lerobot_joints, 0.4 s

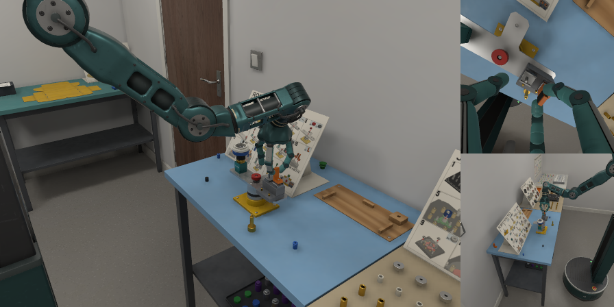R joints 16 40 62 40 -109 85, 571 -69 1026, 1 -1 -100, 1 -100 1, 44, tips 0 -56 152, 16 9 154, -14 8 152. Torso joints 844. Base. Camera -58 -763 1529, 51 74 -44, 82 -57 -2
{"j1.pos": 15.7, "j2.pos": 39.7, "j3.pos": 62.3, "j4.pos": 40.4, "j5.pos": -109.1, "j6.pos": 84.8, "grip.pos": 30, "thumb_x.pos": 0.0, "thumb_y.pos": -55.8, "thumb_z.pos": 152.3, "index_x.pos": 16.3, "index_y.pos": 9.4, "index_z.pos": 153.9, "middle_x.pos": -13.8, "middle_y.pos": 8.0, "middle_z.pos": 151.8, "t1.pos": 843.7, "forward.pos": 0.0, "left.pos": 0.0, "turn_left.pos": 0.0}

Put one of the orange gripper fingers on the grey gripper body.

{"j1.pos": 15.7, "j2.pos": 38.9, "j3.pos": 62.3, "j4.pos": 40.1, "j5.pos": -108.4, "j6.pos": 83.5, "grip.pos": 20, "thumb_x.pos": 0.0, "thumb_y.pos": -55.4, "thumb_z.pos": 152.3, "index_x.pos": 9.1, "index_y.pos": 5.3, "index_z.pos": 150.9, "middle_x.pos": -7.1, "middle_y.pos": 3.7, "middle_z.pos": 148.1, "t1.pos": 843.7, "forward.pos": 0.1, "left.pos": 0.0, "turn_left.pos": 0.0}
